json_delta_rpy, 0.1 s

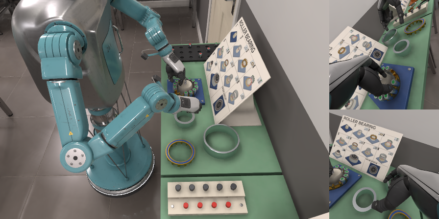R 419 -225 976, 0 42 -91, 100 0 0, 42, tips 15 7 124, 15 86 125, 7 44 74. L 385 -10 930, 2 2 -100, -82 57 -1, 14, tips 15 -27 124, 15 -68 125, 6 -43 73. Base. Camera 357 -808 1637, -3 67 -75, 100 0 -4

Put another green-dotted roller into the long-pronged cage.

{"left": {"position": {"x": 10.5, "y": 14.1, "z": 4.8}, "rotation": {"roll": 0.0, "pitch": 0.0, "yaw": 0.5}, "grip": 0.20, "thumb": {"thumb_x": -0.1, "thumb_y": 2.0, "thumb_z": 0.0}, "index": {"index_x": 0.8, "index_y": -1.4, "index_z": 0.0}}}
